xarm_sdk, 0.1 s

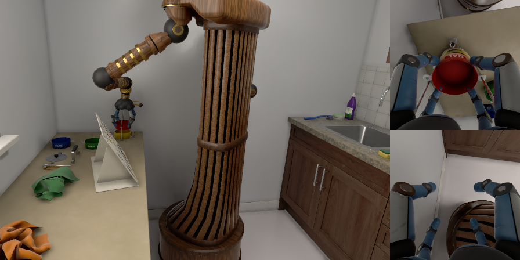R 39 -340 651, -37 -42 -83, -20 90 -38, 126, tips 0 -73 179, 73 0 179, 0 73 179, -73 0 179. L 596 150 905, 8 5 -100, -99 13 -7, 104, tips 0 61 178, 61 0 178, 1 -62 178, -62 0 178. Base. Camera -817 1411 1447, 52 -80 -30, -83 -55 5
right.set_servo_cartesian([39.0, -340.3, 651.0, -155.6, -24.9, -178.3])
right.set_gripper_position(549)
right.move_thumb(0.0, -72.9, 179.2)
right.move_index(72.5, -0.1, 179.0)
right.move_middle(0.3, 73.0, 179.2)
right.move_ring(-72.7, -0.2, 179.2)
left.set_servo_cartesian([595.7, 150.2, 904.6, -176.1, 3.5, -97.1])
left.set_gripper_position(452)
left.move_thumb(0.0, 61.3, 178.1)
left.move_index(61.5, -0.2, 178.2)
left.move_middle(0.6, -62.2, 178.2)
left.move_ring(-62.2, -0.1, 178.3)
base.move(0.0, 0.0, 0.0)

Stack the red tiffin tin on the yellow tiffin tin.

right.move_index(72.4, -0.1, 179.1)
right.move_middle(0.3, 73.0, 179.3)
right.move_ring(-72.6, -0.2, 179.3)
left.set_servo_cartesian([596.7, 150.0, 927.8, -176.7, 4.2, -97.4])
left.set_gripper_position(384)
left.move_thumb(0.0, 45.2, 174.2)
left.move_index(36.6, -1.0, 172.2)
left.move_middle(-1.2, -36.2, 172.2)
left.move_ring(-36.1, -1.0, 172.3)
base.move(0.1, 0.0, 0.0)
